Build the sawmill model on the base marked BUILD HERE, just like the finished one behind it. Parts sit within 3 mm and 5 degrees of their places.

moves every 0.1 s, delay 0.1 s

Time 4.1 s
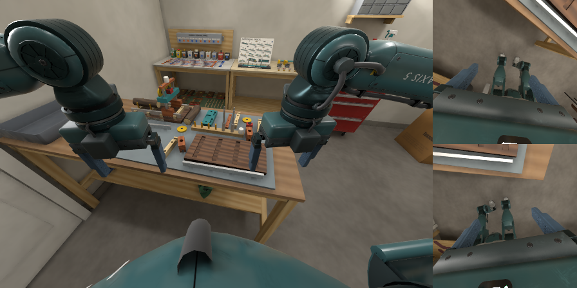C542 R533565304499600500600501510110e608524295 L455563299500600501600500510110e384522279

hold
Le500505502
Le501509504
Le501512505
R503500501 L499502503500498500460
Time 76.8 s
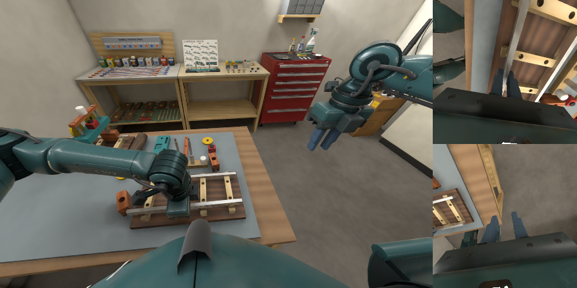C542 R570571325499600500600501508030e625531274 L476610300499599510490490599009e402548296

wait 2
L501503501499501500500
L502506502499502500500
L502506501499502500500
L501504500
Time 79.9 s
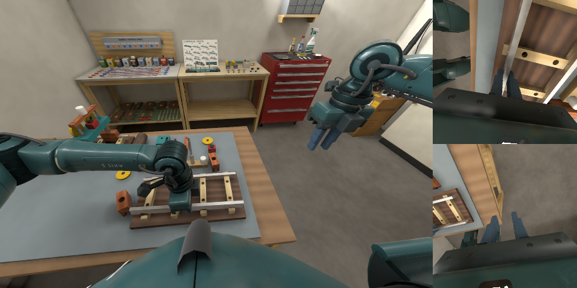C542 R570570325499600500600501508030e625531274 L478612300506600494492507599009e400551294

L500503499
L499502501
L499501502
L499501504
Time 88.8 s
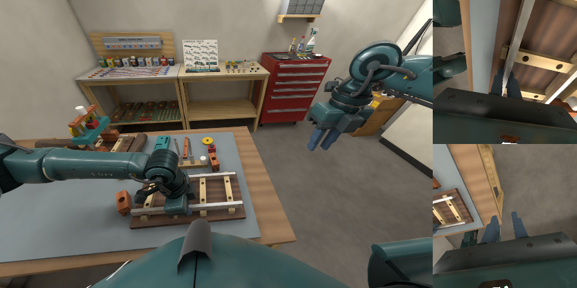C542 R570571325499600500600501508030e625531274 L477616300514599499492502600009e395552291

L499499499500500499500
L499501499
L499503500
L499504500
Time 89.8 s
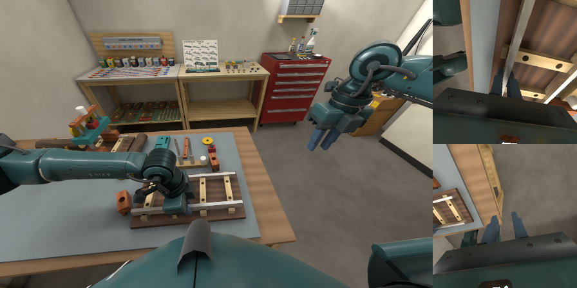C542 R570571325499600500600501508030e625531274 L477615301515599499493502600009e395552291

L499498500501499500500
hold
L499501500
L499502500
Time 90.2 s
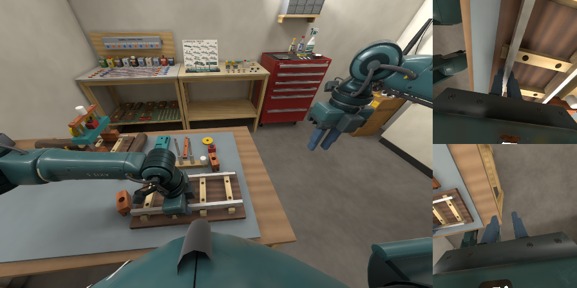C542 R570571325499600500600501508030e625531274 L477615301516599500492501600009e394552290

L499503500
L499504500
L499506500
L499507500
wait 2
L499502500
L499498500
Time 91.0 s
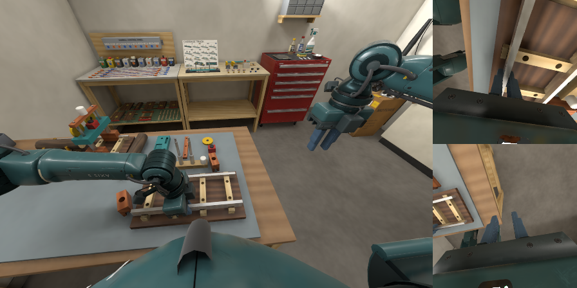C542 R570571325499600500600501508030e625531274 L477615301516599501492501600009e395552290

L498498500
hold
L499501500
L499503500
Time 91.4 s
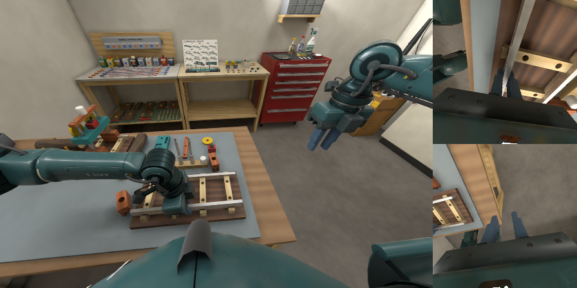C542 R570571325499600500600501508030e625531274 L477615301516599500492501600009e394552290

L499503500
L498504500
L498506500
L498507500
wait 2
L499504500
L500501500501500500500
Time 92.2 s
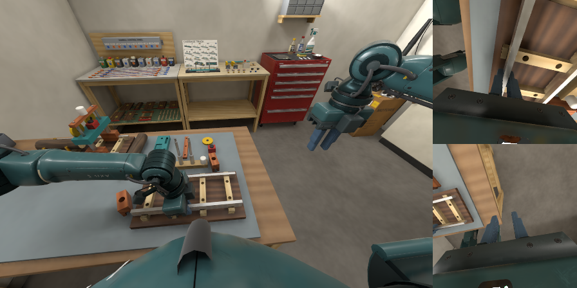C542 R570571325499600501600501508030e625531274 L477616301516599501492501600009e394553290

L500501500506500501500
L500501500511500501500
L500501500513500502500
L500500500512500501500
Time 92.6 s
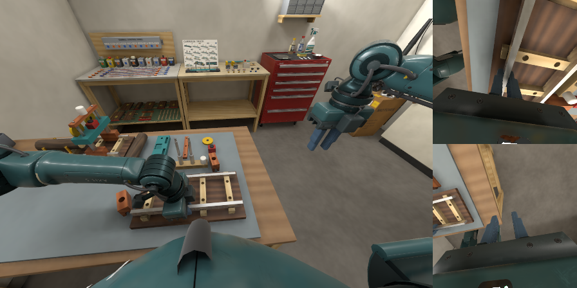C542 R570571325499600500600501508030e625531274 L477616301514598512492489599009e395553290

L500499499508500500500
hold
L500500498
L500500498498500500500
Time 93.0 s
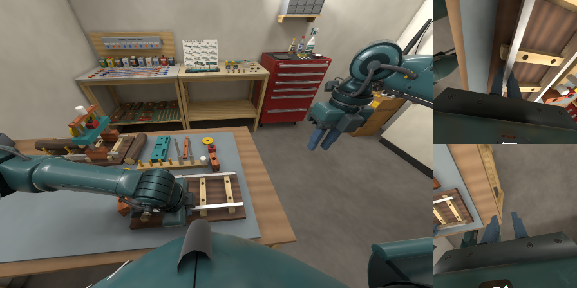C542 R570571325499600500600501508030e625531274 L477616300514597522492479597009e395554290

L500500498494500500500
L500500498489500499500
L500500498486501499500
L500500499487501499500
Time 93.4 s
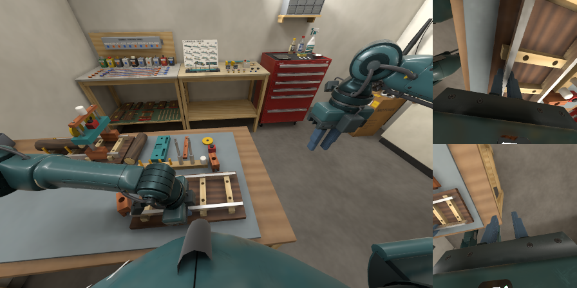C542 R570571325499600500600501508030e625531274 L477616300514598511492491599009e395553290

L500501500492500499500
L501501500
L500501500
L500501501
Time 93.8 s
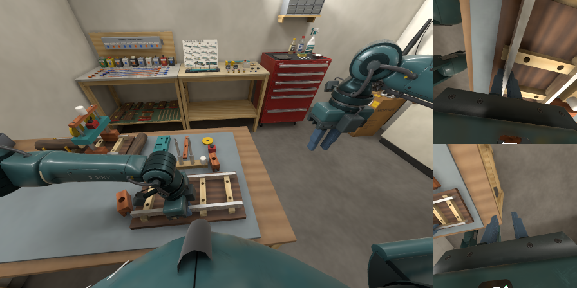C542 R570571325499600500600501508030e625531274 L478617300515599501492501600009e395553290

hold
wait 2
L500500500
L500501500500500501500
L501501500
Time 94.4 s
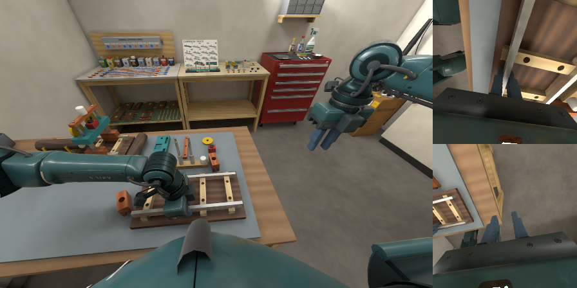C542 R570571325499600500600501508030e625531274 L477617300515599501492501600009e395554290

hold
L500501500
L499501500
L499501500
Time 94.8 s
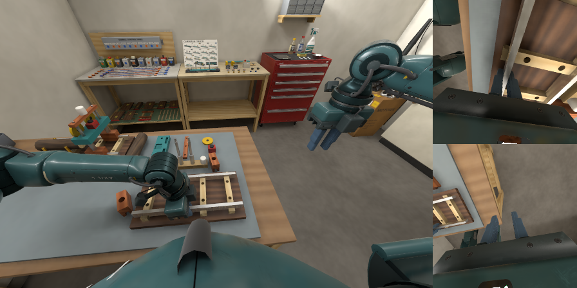C542 R570571325499600500600501508030e625531274 L478618300515599501492501600009e395554290

L500502500
L501502500
L500502500
hold
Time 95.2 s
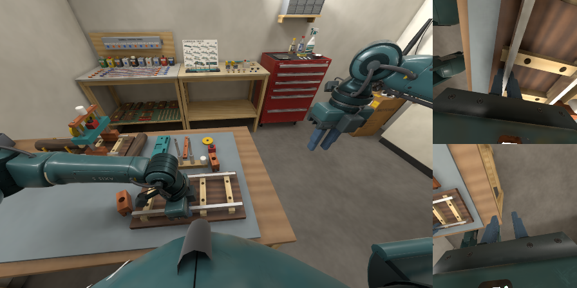C542 R570571325499600500600501508030e625531274 L477619300514599501492501600009e396554291

hold
hold
L500501500500501500510
L500501500500501500509e500497501
L500501500500500499500
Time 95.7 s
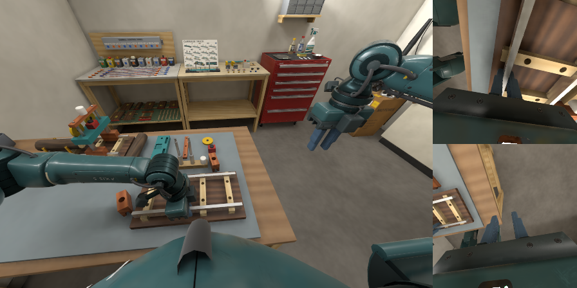C542 R570571325499600500600501508030e625531274 L477619300514599501492500600019e396554291

hold
L500495500
L499487500
L498480500500501500500
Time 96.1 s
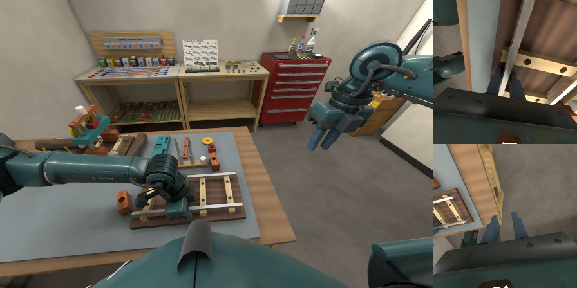C542 R570571325499600500600501508030e625531274 L477617300514599501492501600018e395552291

L497476500500502501500
L489476500500506501500
L476477502500514502500
L462481505500522503527
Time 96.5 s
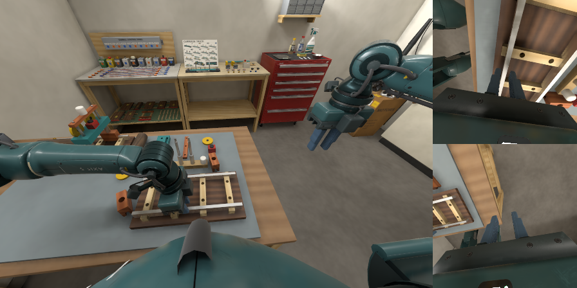C542 R570571325499600500600501508030e624531274 L473607300513599500500500600018e390546288

L452489506501527503500
L447495507501530504500
L447496507501532504500
L448496507502532504500e477491467
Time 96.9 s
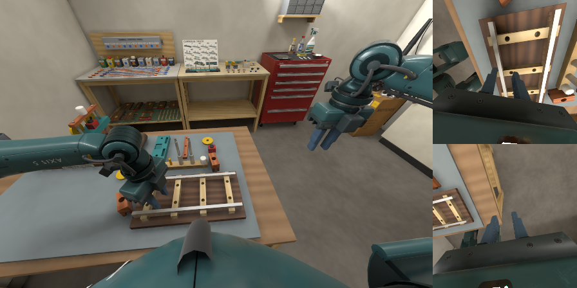C542 R570571325499600500600501508030e625531274 L450602304506600497545500589045e378542274

L448497508503531504500
L451499508503529503500
L454502507502526502500
L464509505502520502500
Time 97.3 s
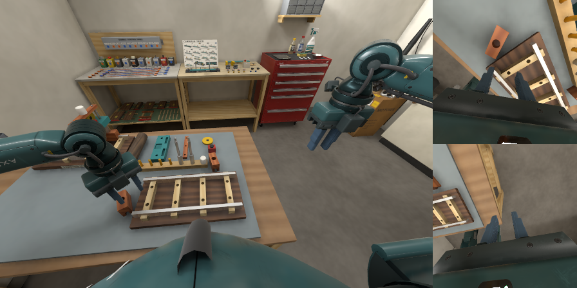C542 R570570325499600500600501508030e625531274 L430601307502600499576499565045e369540259

L478517503502514502500
L490518502501509501500
L497514501
L500509500
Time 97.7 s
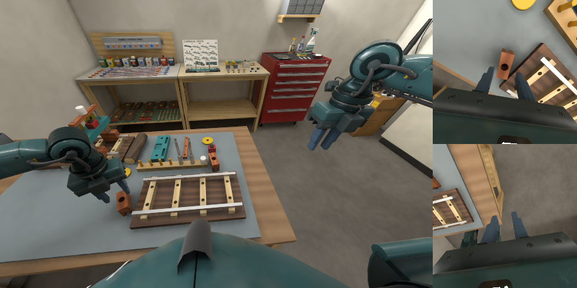C542 R570570325499600500600501508030e625531274 L421608308500600501587499550045e368542255

L501504500
hold
hold
hold
hold
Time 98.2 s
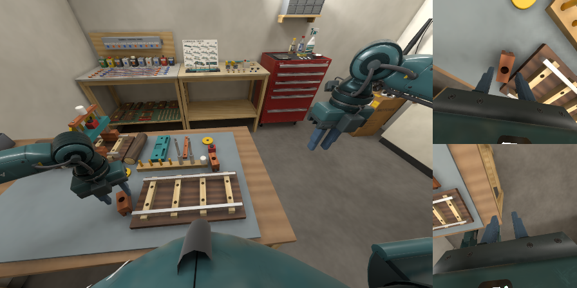C542 R570570325499600500600501508030e625531274 L422609308500600501587500550045e368543256

L499507501
L499514501499499500500
L499517501
L500516501500500500500
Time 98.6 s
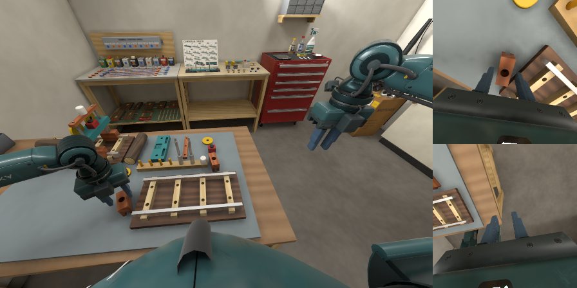C542 R570570325499600500600501508030e625531274 L421615308500600500586500551045e369544257

L500512500
L500508499
hold
hold
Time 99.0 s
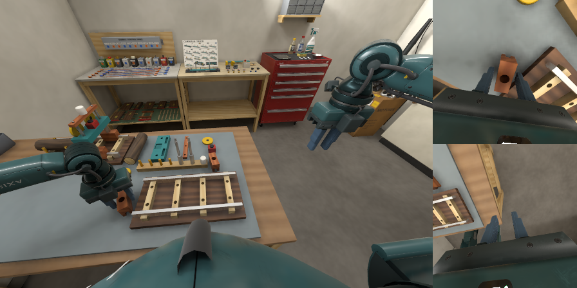C542 R570570325499600500600501508030e625531274 L421618308500600500586500550045e369545257

L500500500500500500474
hold
hold
hold
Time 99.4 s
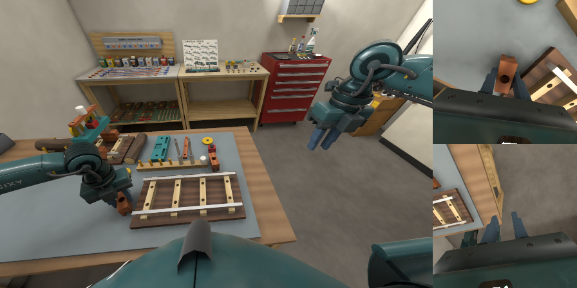C542 R570570325499600500600501508030e625531274 L421618308500600500586500550029e369545257

hold
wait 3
L500490500
L500478500500499500500
L501467501500492501500e499486500
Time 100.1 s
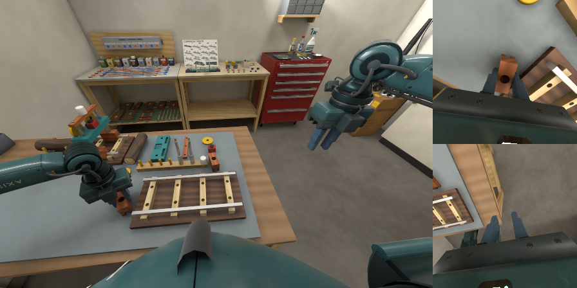C542 R570570325499600500600501508030e625531274 L421613308500600501586500551029e369544256

L503459502499484501500
L511458508498477501500
L521462514498472502500
L529475521498470502500
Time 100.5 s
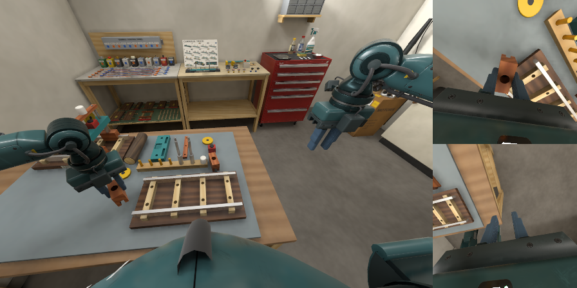C542 R570570325499600500600501508030e625531274 L425598311499600499569502572029e371538263

L535487524498469501500
L537497525498469501500
L537502526498470501500
L534507524498474500500
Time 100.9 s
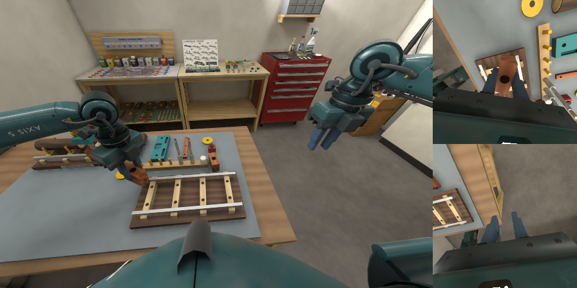C542 R570570325499600500600501508030e625531274 L440593321498600494529506595029e383537281

L530510521499477500500
L522515515500482500500e519504518
L513519509500487500500e511505510
L505517504500493499500
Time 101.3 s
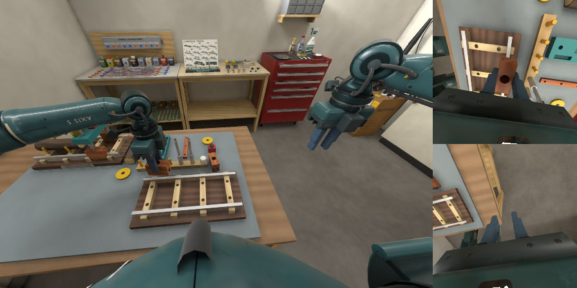C542 R570570325499600500600501508030e625531274 L452598329500600492498508600029e391539289

L502511501
L500505500500499500500
hold
hold
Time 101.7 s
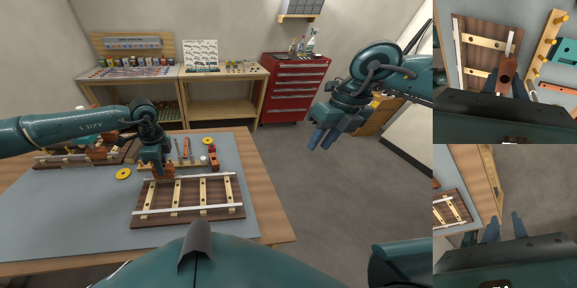C542 R570570325499600500600501508030e625531274 L452603330501600492494509599029e392541289

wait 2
L500505499500499500500
L500509499500498500500
L499509499
L500506500
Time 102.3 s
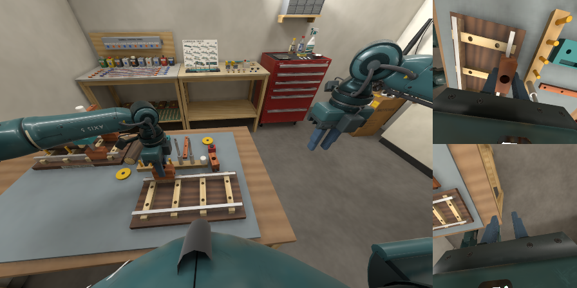C542 R570570325499600500600501508030e625531274 L452605329501600492492509599029e392542289

L500503499
L501502498
L501502497501500499500
L500503497
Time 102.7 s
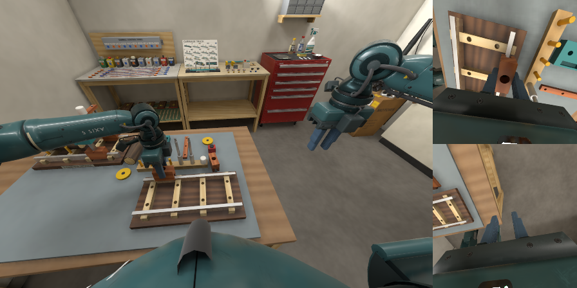C542 R570571325499600500600501508030e625531274 L452606329501600492492508599029e391542289

L500505497504500499500
L500508498506500499500
L500509498505500498500
L499511499502500499500
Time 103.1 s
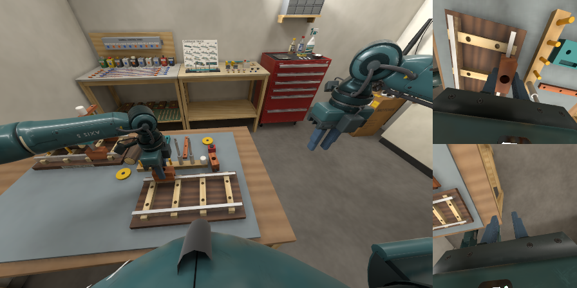C542 R570570325499600501600501508030e625531274 L452606329502600499492501600029e389542287

L498512499
L497512499
L497513499500500501500
L498514499500500502500
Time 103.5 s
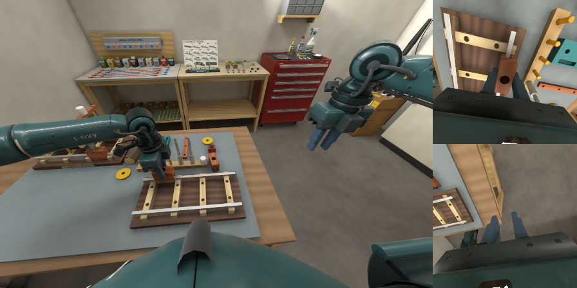C542 R570571325499600501600501508030e624531274 L452606329502600501492499600029e389543287

L499514499
L499515499
hold
hold
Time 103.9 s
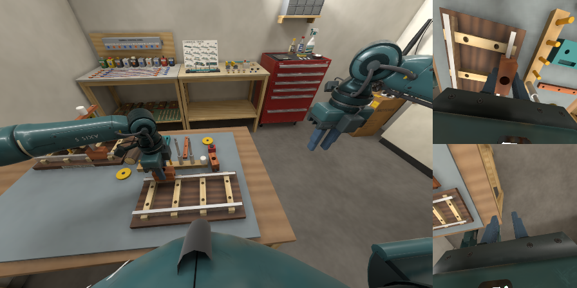C542 R570570325499600501600501508030e624531275 L452607329501600501492499600029e389543288

L499504499
L499495499499500500500
L499493501497500500500
L499495503494499499500
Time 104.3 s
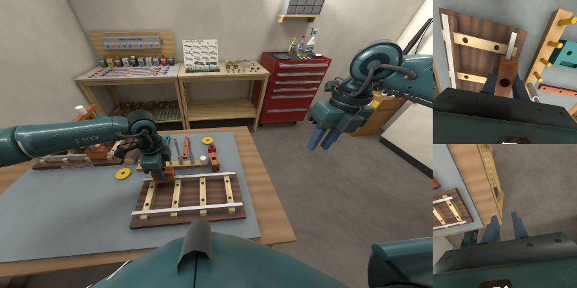C542 R570570325499600500600501508030e625531274 L452607328501600500492500600029e389542287

L500498503494499499500
L500499502496500499500
L500501501
L500503500
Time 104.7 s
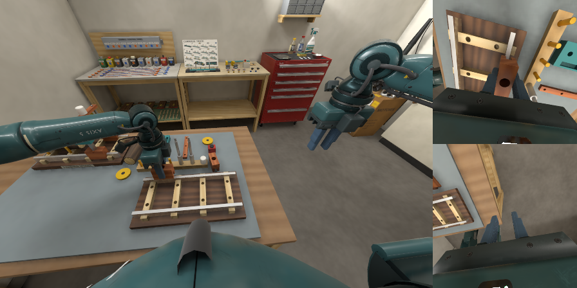C542 R570570325499600500600501508030e625531274 L452606329502600492491508599029e391543288

L500503498
L500502497
L500501497
L500501497501500501500
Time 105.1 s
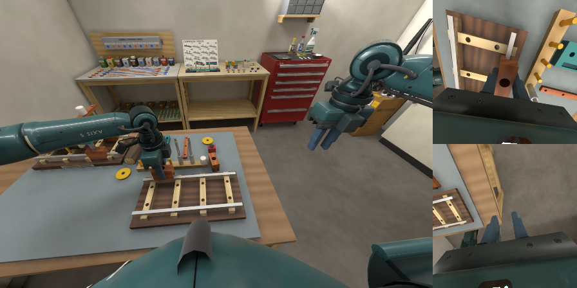C542 R570570325499600500600501508030e625531274 L452607328502600492491508599029e390543288

L500503499503500502500
L500504500506500502500
L501505500506500501500
L501505500503500501500
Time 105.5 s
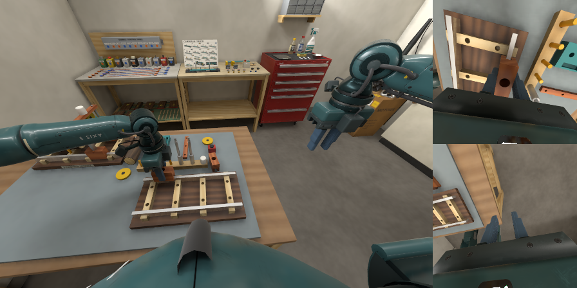C542 R570570325499600500600501508030e625531274 L452608328500600500491500600029e390543287

L502506500
L503506501
L502508500500500499500
L499509500500500498500
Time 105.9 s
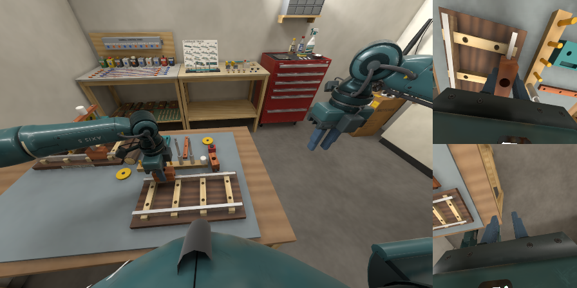C542 R570570325499600501600501508030e625531274 L452608329499600501491499600029e390543288

L498511499
L498512499
hold
hold
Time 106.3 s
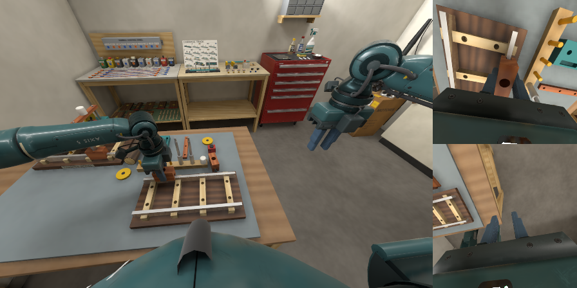C542 R570571325499600501600501508030e625531274 L452610328501600501491499600029e389545287

hold
hold
L500499500
L500498500
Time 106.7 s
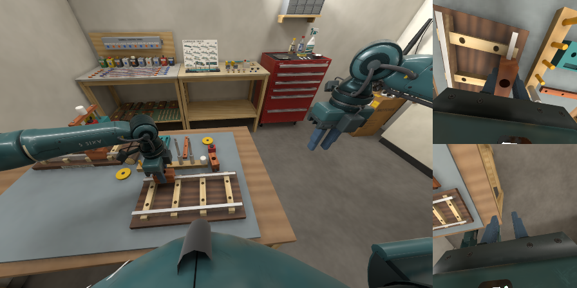C542 R570570325499600500600501508030e625531274 L452611328501600501491499600029e389545287

L499498500
L499499499500500501500
L500501500
L500503500
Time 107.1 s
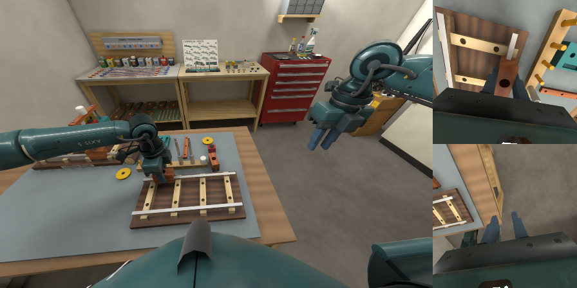C542 R570570325499600500600501508030e625531274 L452611328500600501491499600029e389544287

L500504500
L500505500
L499507500
L499508500
